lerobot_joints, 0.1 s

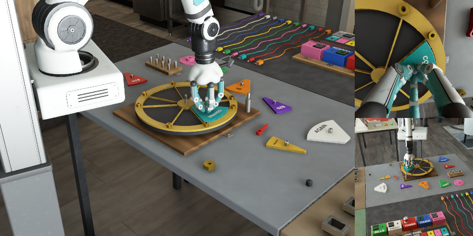R joints -7 33 126 -8 20 149, 468 42 59, 2 -5 -100, -69 -72 2, 9, tips 0 -11 147, 13 -4 147, 8 11 147, -8 10 147, -12 -3 147. Torso joints 733. Base. Camera -122 -1047 725, 36 79 -50, 91 -42 -2
{"j1.pos": -7.5, "j2.pos": 33.1, "j3.pos": 126.1, "j4.pos": -8.0, "j5.pos": 20.2, "j6.pos": 149.0, "grip.pos": 6, "thumb_x.pos": 0.0, "thumb_y.pos": -11.3, "thumb_z.pos": 146.9, "index_x.pos": 12.5, "index_y.pos": -3.7, "index_z.pos": 147.2, "middle_x.pos": 7.8, "middle_y.pos": 11.2, "middle_z.pos": 147.4, "ring_x.pos": -7.6, "ring_y.pos": 10.4, "ring_z.pos": 147.5, "little_x.pos": -11.8, "little_y.pos": -3.3, "little_z.pos": 146.9, "t1.pos": 733.2, "forward.pos": 0.0, "left.pos": 0.0, "turn_left.pos": 0.0}

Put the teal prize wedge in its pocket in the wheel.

{"j1.pos": -5.7, "j2.pos": 33.7, "j3.pos": 125.4, "j4.pos": -0.5, "j5.pos": 20.5, "j6.pos": 140.1, "grip.pos": 6, "thumb_x.pos": 0.0, "thumb_y.pos": -11.5, "thumb_z.pos": 146.7, "index_x.pos": 12.5, "index_y.pos": -3.5, "index_z.pos": 146.7, "middle_x.pos": 7.1, "middle_y.pos": 11.2, "middle_z.pos": 146.7, "ring_x.pos": -7.1, "ring_y.pos": 10.4, "ring_z.pos": 146.9, "little_x.pos": -11.9, "little_y.pos": -3.3, "little_z.pos": 146.6, "t1.pos": 733.1, "forward.pos": 0.0, "left.pos": 0.0, "turn_left.pos": 0.0}
